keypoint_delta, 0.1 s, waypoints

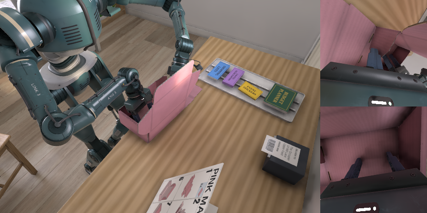R -54 727 577, 29 93 -21, -58 0 -82, 71. L 60 695 694, -21 78 -60, -26 -63 -73, 0. Base. Camera 744, 0 75 66, 100 0 0

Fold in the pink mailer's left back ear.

R499513499495502502502502508 L470492453544518512536514516 B500500501
